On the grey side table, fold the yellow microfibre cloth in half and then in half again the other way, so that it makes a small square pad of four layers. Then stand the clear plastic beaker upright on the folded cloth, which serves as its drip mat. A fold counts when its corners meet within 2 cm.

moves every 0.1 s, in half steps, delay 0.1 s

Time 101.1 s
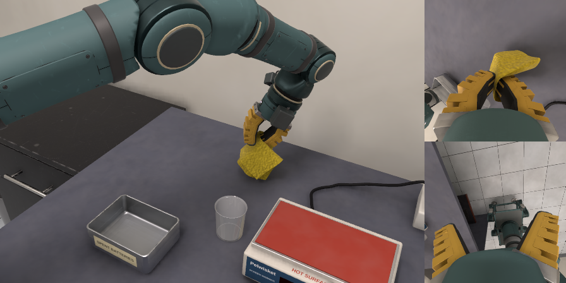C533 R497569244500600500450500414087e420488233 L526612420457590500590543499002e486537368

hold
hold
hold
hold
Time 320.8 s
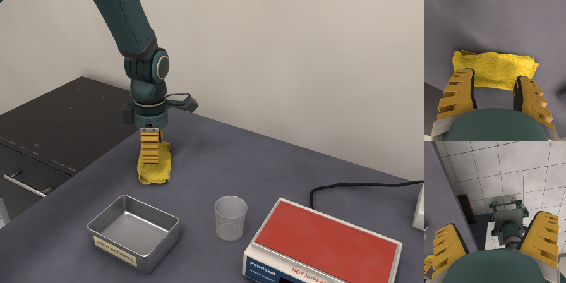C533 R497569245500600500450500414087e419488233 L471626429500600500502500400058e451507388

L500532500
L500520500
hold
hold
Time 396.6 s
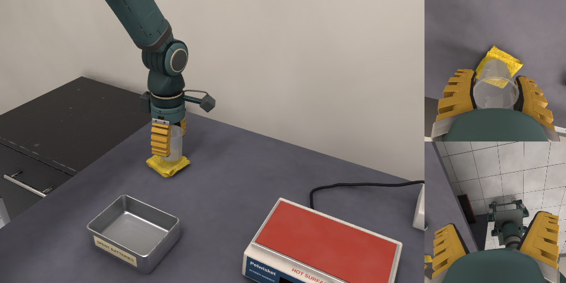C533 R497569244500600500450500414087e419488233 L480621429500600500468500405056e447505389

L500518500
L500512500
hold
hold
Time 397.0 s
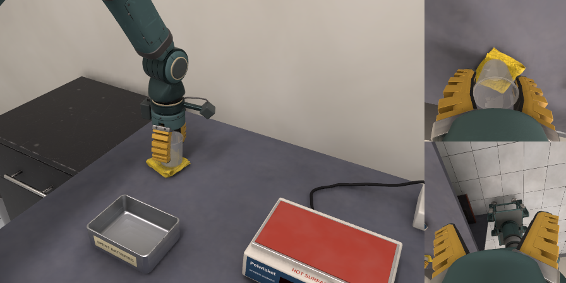C533 R497569244500600500450500414087e419488233 L480624429500600500468500405056e448507390

hold
L500500500500500500522
hold
hold
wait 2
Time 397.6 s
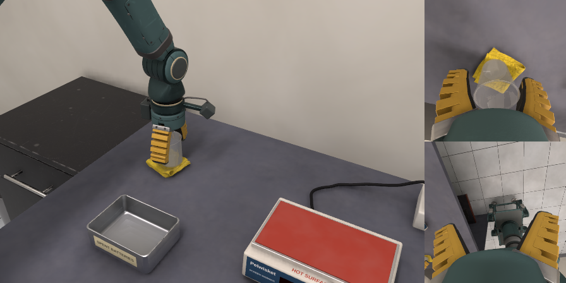C533 R497569244500600500450500414087e419488233 L480624429500600500468500405080e448507390

hold
L500488500
L500470500
L500446500
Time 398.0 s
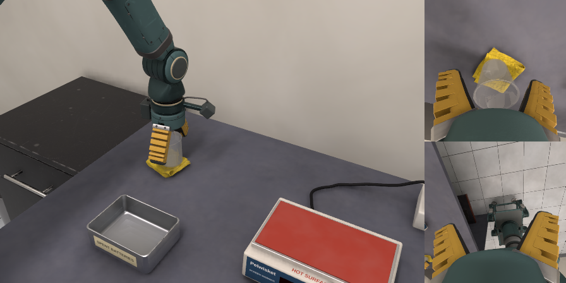C533 R497569244500600500450500414087e419488233 L480623429500600500468500405080e448506389

L499424499
L500412500499500501504
L500406500
L500414500500500500507
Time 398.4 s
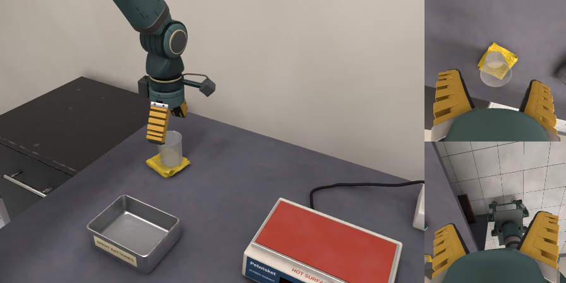C533 R497569244500600500450500414087e419488233 L480606429500600500468500405080e443495382

L500432500
L500458500
hold
L501498501
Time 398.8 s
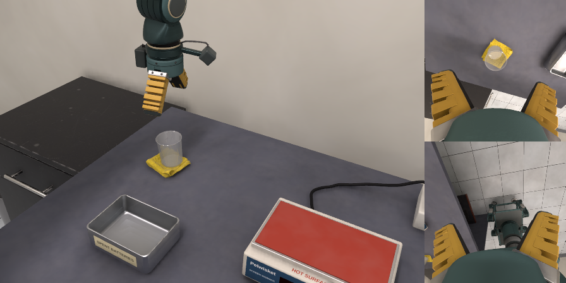C533 R497569244500600500450500414087e419488233 L480593429500600500468500405087e440490377

hold
hold
hold
L500500500
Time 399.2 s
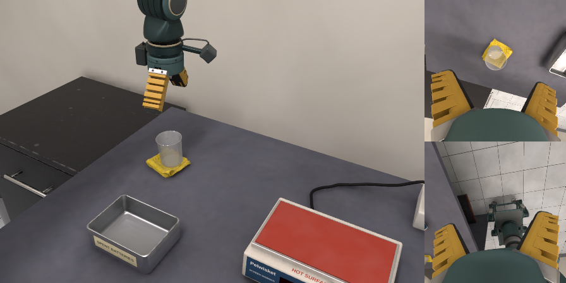C533 R497569244500600500450500414087e419488233 L480594429500600500468500405087e440491378

hold
hold
hold
hold
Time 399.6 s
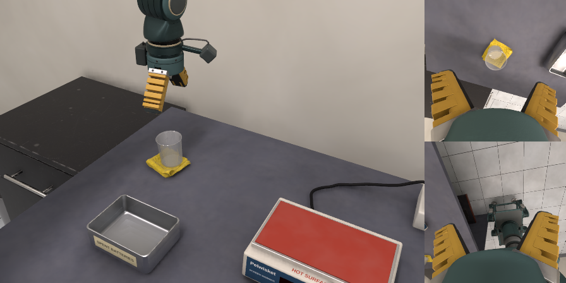C533 R497569244500600500450500414087e419488233 L480593429500600500468500405087e440491378

hold
hold
hold
hold
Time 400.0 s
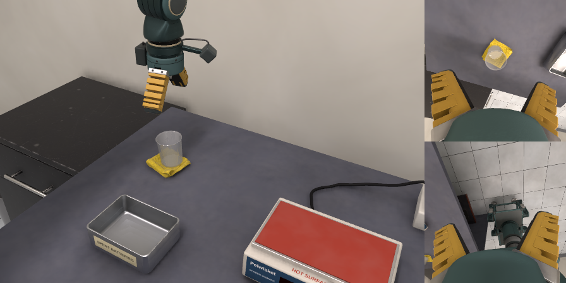C533 R497569244500600500450500414087e419488233 L480593429500600500468500405087e440491378

done
